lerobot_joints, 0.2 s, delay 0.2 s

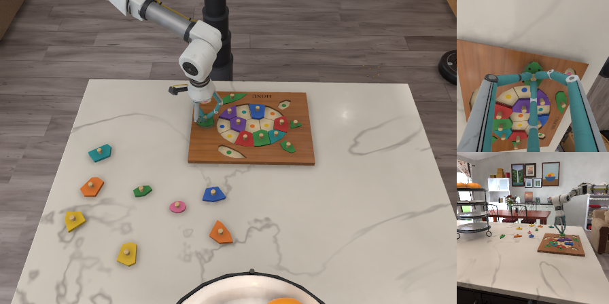R joints 79 106 -93 103 99 -81 -99, 268 -656 49, -7 17 -98, -7 98 17, 8, tips 0 -8 198, 9 6 198, -9 7 198. Torso joints 447. Base. Camera 696 -1412 1013, -25 55 -80, 91 41 0
{"j1.pos": 79.3, "j2.pos": 105.8, "j3.pos": -92.6, "j4.pos": 102.8, "j5.pos": 99.2, "j6.pos": -80.8, "j7.pos": -98.9, "grip.pos": 4, "thumb_x.pos": 0.0, "thumb_y.pos": -8.3, "thumb_z.pos": 197.9, "index_x.pos": 8.7, "index_y.pos": 6.0, "index_z.pos": 198.2, "middle_x.pos": -9.1, "middle_y.pos": 7.4, "middle_z.pos": 197.9, "t1.pos": 446.5, "forward.pos": 0.0, "left.pos": 0.0, "turn_left.pos": 0.0}

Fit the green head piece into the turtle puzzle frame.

{"j1.pos": 78.0, "j2.pos": 104.1, "j3.pos": -91.9, "j4.pos": 103.6, "j5.pos": 96.4, "j6.pos": -82.5, "j7.pos": -90.3, "grip.pos": 10, "thumb_x.pos": -1.0, "thumb_y.pos": 1.7, "thumb_z.pos": 193.9, "index_x.pos": -20.3, "index_y.pos": -1.0, "index_z.pos": 185.1, "middle_x.pos": 21.1, "middle_y.pos": -6.8, "middle_z.pos": 182.8, "t1.pos": 446.6, "forward.pos": -0.2, "left.pos": 0.0, "turn_left.pos": 0.0}
